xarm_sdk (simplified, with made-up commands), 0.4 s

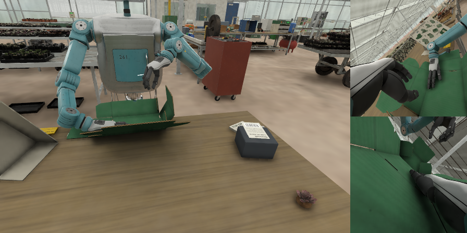R 532 -103 772, 3 38 -93, 5 92 38, 29, tips 55 104 75, 27 143 98, 4 153 103. L 478 67 1005, 16 -25 -96, -70 65 -29, 35, tips 15 -22 124, 21 -72 125, 4 -72 126. Base. Camera 1249 -22 1287, -84 23 -49, 24 97 3
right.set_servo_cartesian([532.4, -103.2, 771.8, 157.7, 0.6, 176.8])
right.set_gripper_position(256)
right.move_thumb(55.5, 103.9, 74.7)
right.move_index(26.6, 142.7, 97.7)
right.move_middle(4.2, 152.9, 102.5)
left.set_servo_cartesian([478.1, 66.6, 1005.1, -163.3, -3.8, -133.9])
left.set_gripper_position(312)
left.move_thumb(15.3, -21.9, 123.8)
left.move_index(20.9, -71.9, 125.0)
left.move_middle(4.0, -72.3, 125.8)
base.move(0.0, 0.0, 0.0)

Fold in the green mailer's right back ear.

right.set_servo_cartesian([529.7, -108.1, 756.0, 162.0, -0.2, 176.8])
right.set_gripper_position(123)
right.move_thumb(55.5, 104.1, 74.8)
right.move_index(26.6, 135.5, 104.6)
right.move_middle(4.4, 133.4, 119.4)
left.set_servo_cartesian([485.2, 53.8, 975.3, -175.6, -3.1, -122.4])
left.set_gripper_position(316)
left.move_thumb(15.4, -21.5, 123.9)
left.move_index(20.8, -72.1, 125.0)
left.move_middle(4.0, -72.3, 125.9)
base.move(0.1, 0.0, 0.0)
